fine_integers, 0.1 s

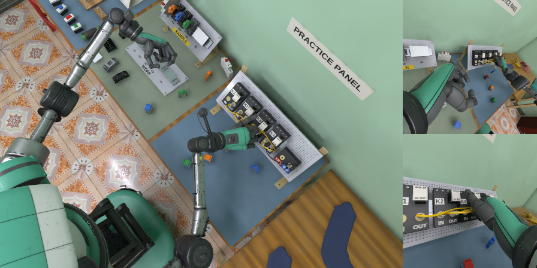R 719 -62 122, 57 2 -82, 65 -62 44, 0, tips 65 96 80, 22 56 82, 5 55 85, -12 51 79, -29 49 69. L 616 271 241, -37 -80 -48, -93 29 23, 12, tips 18 -28 106, 18 -66 108, 6 -44 74, -10 -40 66, -22 -39 60. Base. Camera 382 -212 1125, 19 23 -95, 76 -64 0
71932,-6242,12196,25044,12232,7878,0,6455,9578,7968,2245,5559,8155,454,5492,8462,-1196,5123,7852,-2927,4859,6885,61644,27100,24132,13633,-16122,5349,1168,1776,-2824,10631,1768,-6590,10812,644,-4395,7404,-968,-4032,6598,-2155,-3942,5966,0,0,0

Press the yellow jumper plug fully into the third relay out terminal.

72660,-6079,10733,25286,12504,7539,0,6397,9556,7974,2246,5469,8155,478,5523,8703,-1196,5124,7846,-2931,4856,6877,62079,27129,23844,13633,-16083,5317,1186,1769,-2809,10632,1769,-6588,10806,645,-4402,7331,-972,-4030,6605,-2135,-3945,5976,-15,-7,-2
